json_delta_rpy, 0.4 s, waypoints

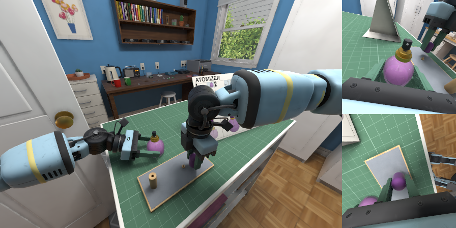R 476 -136 52, 0 0 -100, -97 -22 0, 32. L 581 -17 33, 0 -95 -30, -100 0 1, 70. Base. Camera 244 -17 372, 85 -16 -50, -18 -98 0

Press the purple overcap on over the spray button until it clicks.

{"right": {"position": {"x": 38.8, "y": 44.8, "z": 50.3}, "rotation": {"roll": -0.2, "pitch": 0.3, "yaw": -0.2}, "grip": 0.00}, "left": {"position": {"x": -0.3, "y": -0.2, "z": -1.8}, "rotation": {"roll": 0.4, "pitch": 0.2, "yaw": 0.0}, "grip": 0.55}}
